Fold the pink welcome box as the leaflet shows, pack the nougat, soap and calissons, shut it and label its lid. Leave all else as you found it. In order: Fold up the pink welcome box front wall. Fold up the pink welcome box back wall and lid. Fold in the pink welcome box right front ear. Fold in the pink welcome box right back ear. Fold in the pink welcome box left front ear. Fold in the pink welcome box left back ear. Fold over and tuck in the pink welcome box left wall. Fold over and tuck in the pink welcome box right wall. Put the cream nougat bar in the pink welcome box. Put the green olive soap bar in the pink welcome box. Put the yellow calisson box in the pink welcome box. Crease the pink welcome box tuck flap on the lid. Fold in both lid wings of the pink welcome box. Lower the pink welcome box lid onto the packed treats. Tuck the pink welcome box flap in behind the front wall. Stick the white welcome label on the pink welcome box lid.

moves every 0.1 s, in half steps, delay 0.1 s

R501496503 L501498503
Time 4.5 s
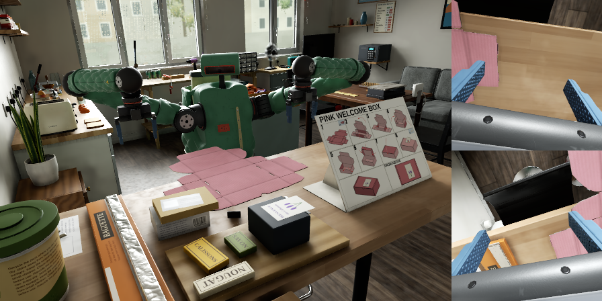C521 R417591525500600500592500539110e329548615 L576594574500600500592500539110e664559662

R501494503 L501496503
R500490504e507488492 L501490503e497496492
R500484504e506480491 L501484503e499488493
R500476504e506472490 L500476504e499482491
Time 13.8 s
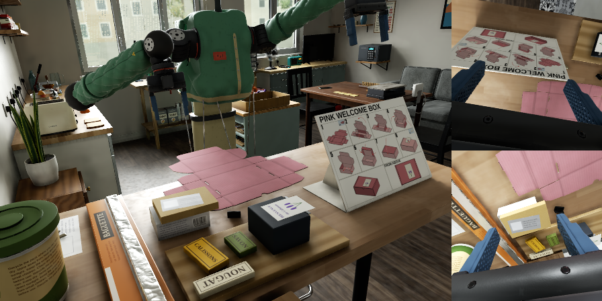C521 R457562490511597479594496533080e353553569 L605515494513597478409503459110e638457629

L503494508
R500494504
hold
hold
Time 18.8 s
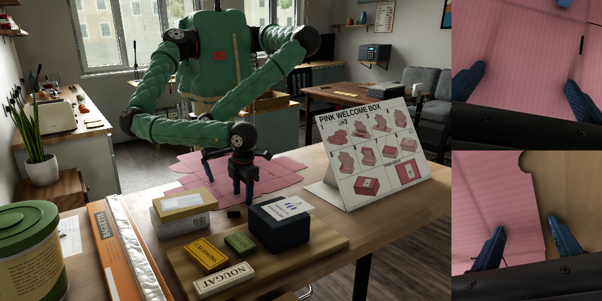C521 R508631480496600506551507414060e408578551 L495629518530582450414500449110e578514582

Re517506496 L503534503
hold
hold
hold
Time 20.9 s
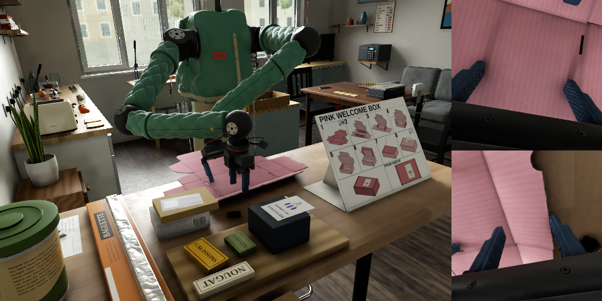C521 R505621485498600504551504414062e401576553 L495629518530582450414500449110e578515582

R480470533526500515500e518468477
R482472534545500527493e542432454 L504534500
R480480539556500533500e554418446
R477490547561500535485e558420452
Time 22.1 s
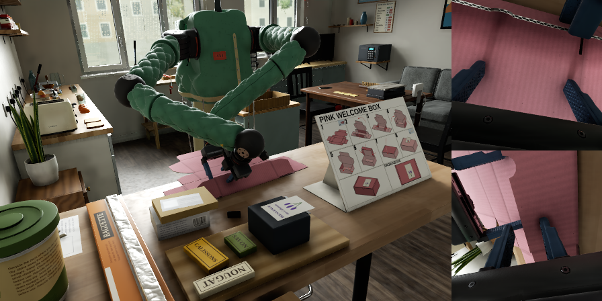C521 R495619502465573559537568437036e413545538 L495629518530581450414500449110e577515582

R521496465440500467500 L503524503
R518510473440500467500 L502514505
R518514477449500471500e443520523 L502498505
R517516479460500475494 L500480506
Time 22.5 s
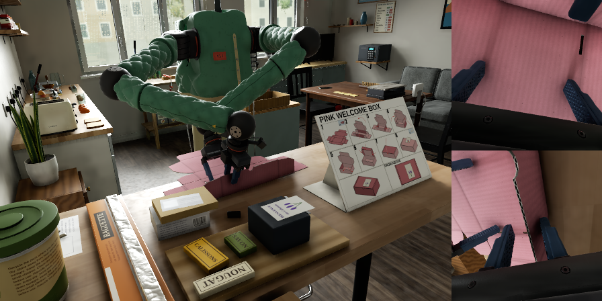C521 R499620494484595525549530418036e399539540 L495629518530581450414500449110e578515582

R513506488476500486500 L494452509
R507498499490500494464 L487426510
L487434510
L491458507
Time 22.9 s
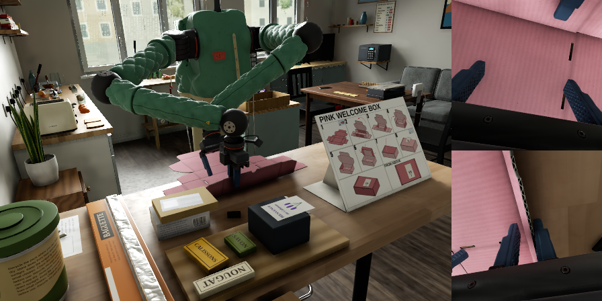C521 R502623491496600507551508414011e392541543 L494621519529582451414500449110e580509582

R501498503 L494478504
hold
hold
hold
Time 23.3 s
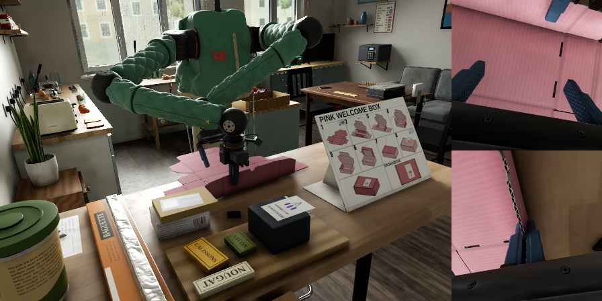C521 R502622491496600507551508414002e392541543 L492615520529582451414500449110e579506582

hold
hold
hold
hold
hold
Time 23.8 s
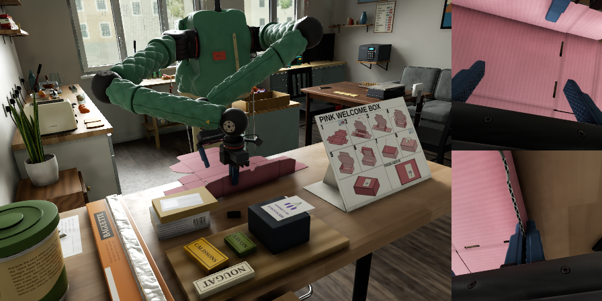C521 R502622491496600507551508414002e392541543 L492615520530582451414500449110e580506582

R500498504
L500500504
hold
hold
L510478508
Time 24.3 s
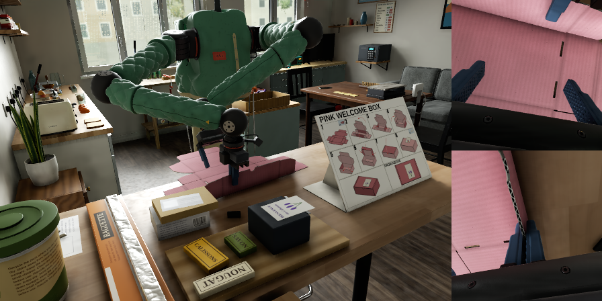C521 R502622491496600507551508414002e392541543 L492615520530582451414500449110e579506582

L520456515e519478506
L539424522e542454515
L554402532501502503500e563438525
R501494507 L573400544501504509500e600442540
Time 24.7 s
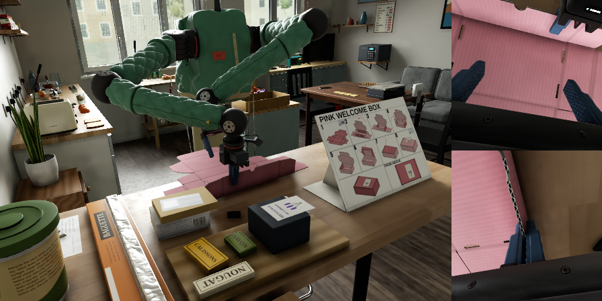C521 R502622491496600507551508414002e392541543 L498604523529582451414500449110e585499584

R501488507501500503500 L588410550501508518500e624444556
R500480511507498505500 L595428553501510524500e635446572
R498472514509496506500 L596446556502512527500e643470584
R498468514510498506500 L590456554501512529500e645498591
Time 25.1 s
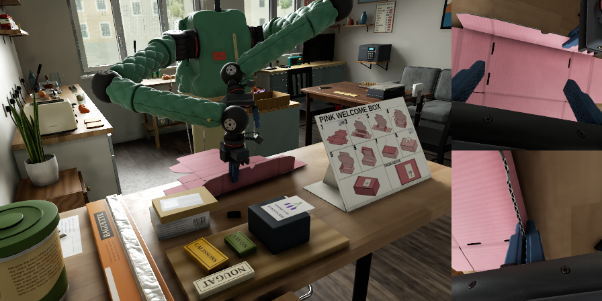C521 R501620493494599510552511415002e393541542 L516586534514585450412488455110e611483598

R496468516512498507500 L591454552501512529500e645508601
R497466518512496507500 L591456552501514529500e636516611
R497464518510496506500 L590456554501514529500e627516623
R497464518512498507500 L590454554501512529500e617516631
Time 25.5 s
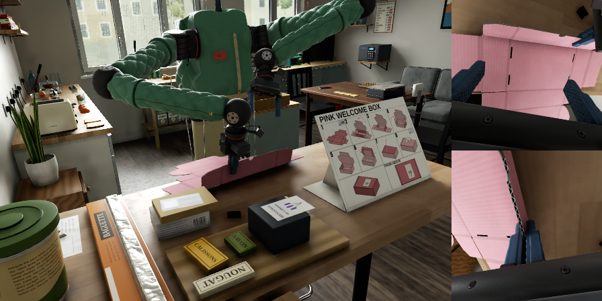C521 R501613496488598517553521418002e394538541 L536577545490586450412469463110e643482622

R497464518512498507500 L592452554501512529500e604518637
R497464518512496507500 L596452556503514529500e598522647
R498466516512498507500 L589456551502514527500e580526638
R497476512509498506500 L561470535501508520500e546522590
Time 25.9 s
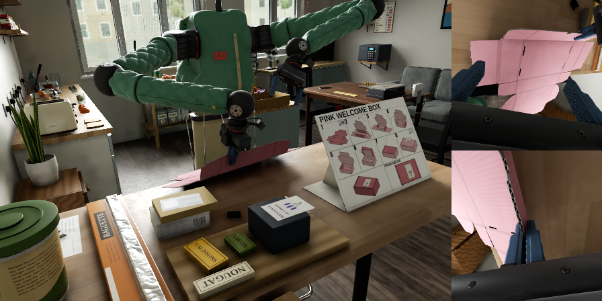C521 R500606499482595525554531421002e396535540 L557567557467582453418451471110e667484654

R500486506 L531484519500504511500
R497496501502500501500 L509494506
hold
L496498500
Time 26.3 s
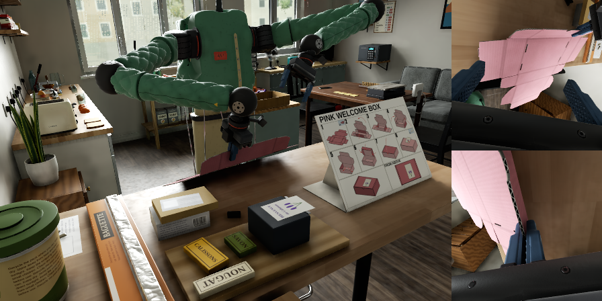C521 R500603500480594528553534422002e397534540 L563564561460579454421445474110e674487669

hold
hold
hold
R498494506
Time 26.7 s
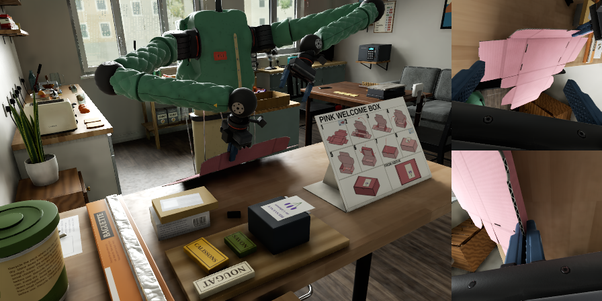C521 R500603500480594528553534423002e397534540 L563564561460579454421445474110e674487670

L499498504
R497496501503500499500
hold
hold
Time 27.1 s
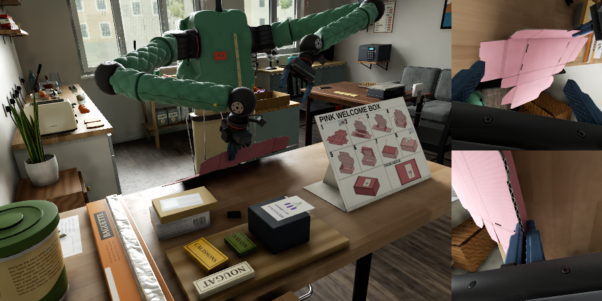C521 R500603500480594529553535423002e397534540 L563564561460579454421445474110e674487670

L500498504
R501490503498500499500 L515502517500502506500
R502482501 L532508532497504514500e526530554
R505470498497498497500 L556514555495504524500e535542594
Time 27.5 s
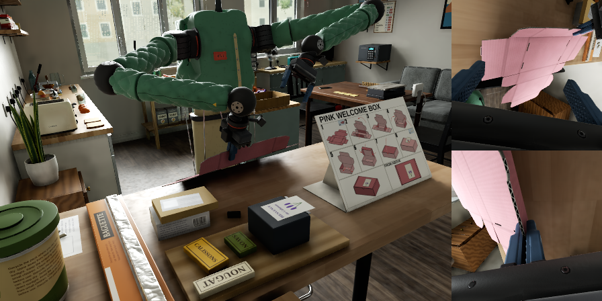C521 R500602500481594528553534423002e397534540 L565564563457578454422442475110e676488672

R508460497497498497500 L574518569494506530500e541568624
R509454495496500499500 L580522573491506533500e536594640
R508450490494500498500 L582524574491506533500e528598645
R506450490495498496500 L577522570494506532500
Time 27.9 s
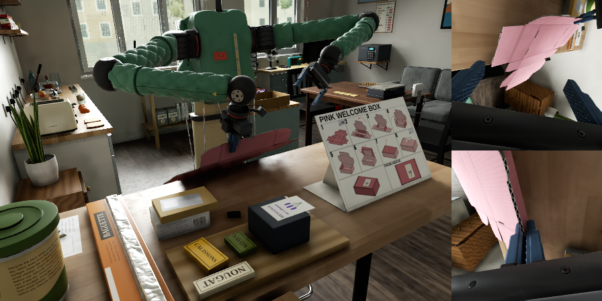C521 R501594499482595525554531422002e396531539 L581569577439563452436425482110e684502701

R504444489496498494500 L571522565494508530500
R504436489494498493500 L556518553494506526500
R503420493491498494500 L527506528494504515500
R503408499490498494500e501462496 L503498508
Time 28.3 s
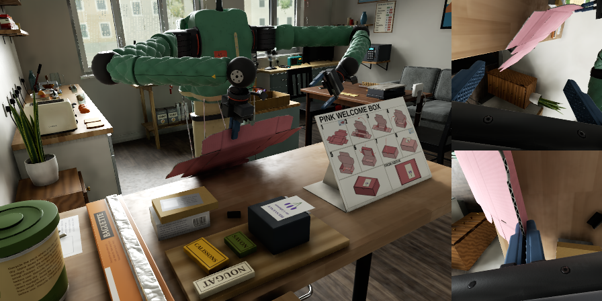C521 R503581496486597520556525421002e395526539 L596573590426547452452413488110e684517729

R501392503489498491500 Le503502486
R501382509489498489500 L497496501
R501376513487496488500
R500380517487496490500
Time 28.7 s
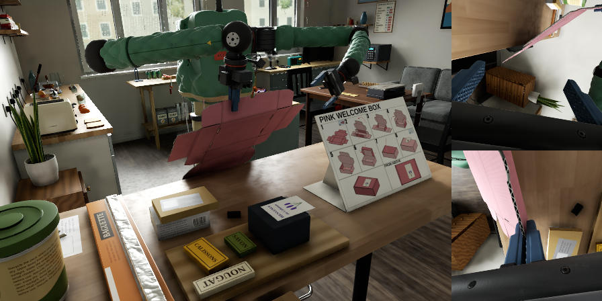C521 R504558497492599511559513420002e392515540 L596573590425546452453413489110e684518731

R498374521487496490500
R497380525489494489500e491460505
R492382529489494489500e491456507
R491382533489494491500e495454507 L496498500
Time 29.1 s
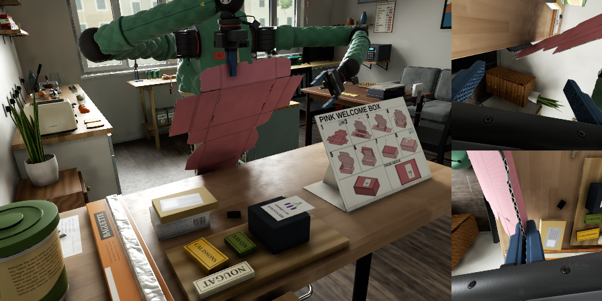C521 R504531501500600500563500422002e388506542 L596573590425546452453413489110e684518731

R490384535489494491500
R491390533491494490500
R493412527492494493500
R494436519493496495500
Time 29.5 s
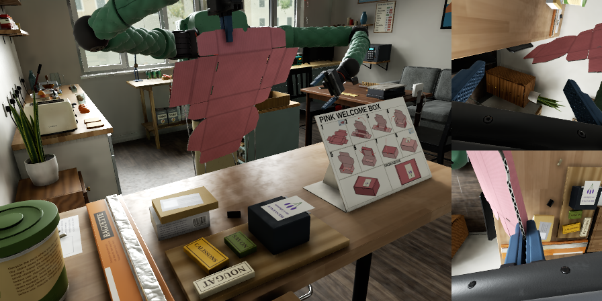C521 R503507509507599492566489426002e384497545 L596574590425546452453413489110e684518730

R496466511
hold
R496498500
hold
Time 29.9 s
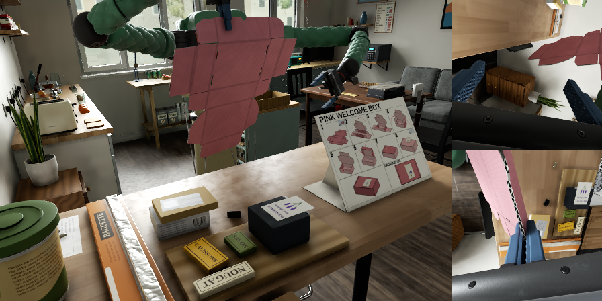C521 R502501510509599490567487427002e384494545 L596574590425546452453413489110e684518730

hold
hold
R495498502 L495496502
R493498501
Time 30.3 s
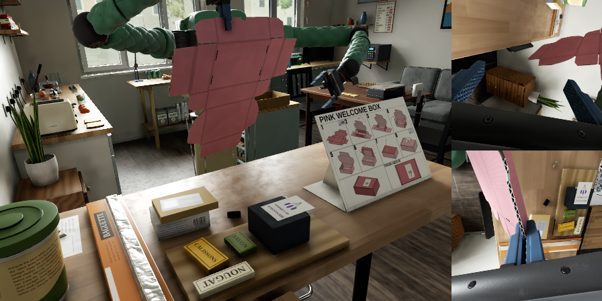C521 R502501510509599490567487427002e384494545 L596574590425546452453413489110e684518730

hold
hold
hold
R501498507501492498500
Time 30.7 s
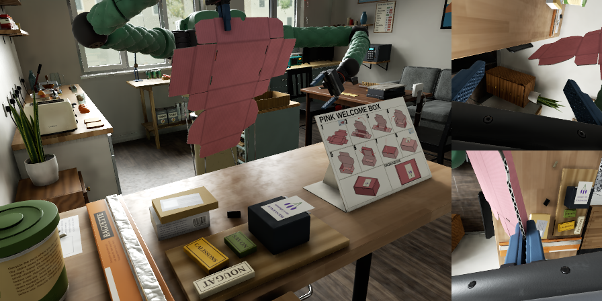C521 R502501510509599490567487427002e383494545 L595574590425546452453413489110e684518730

R506496513501484498500
R511496520500472500500e518498492 L496496500
R519496527500460500500
R526496536501446498500
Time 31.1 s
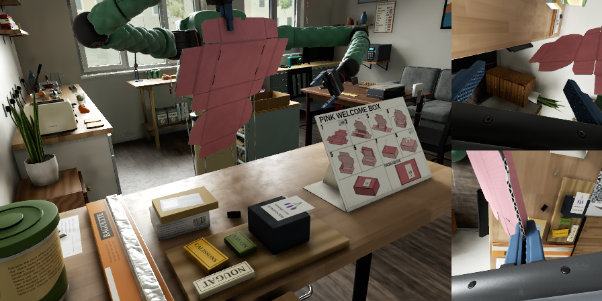C521 R504501513510599491578487439002e384494545 L595573590425546452453413489110e684518730

R532496543503436499500
R537496547502432501500e536492486
R540496551500428500500e536472491
R539494552500428500500e539484488
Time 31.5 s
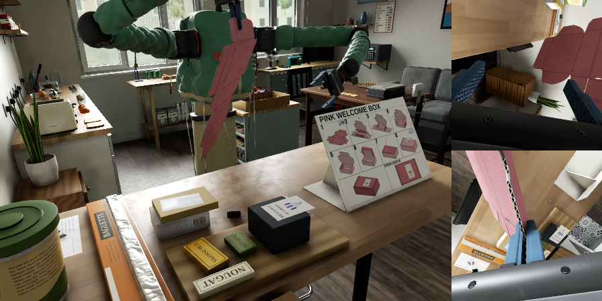C521 R512501522513599497598487482002e389494543 L595573590425546452453413489110e684518730

R541496553501428503500
R539496552501428503500e550492483
R537498552499426502500e548476489
R532496549499428502500e546486488 L493498501504498501500
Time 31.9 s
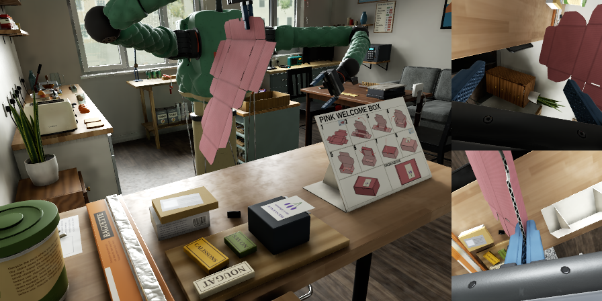C521 R522501533511599504592489537002e396490541 L595573590425546452453413489110e684518730

R526498549501428503500e545484490 L488500502508498507500
R518498546501430503500e535478495 L474504496518494520500
R513496544499428502500e533484494 L456510491531490534500
R504498545497428501500e524478499 L444516488543486548500
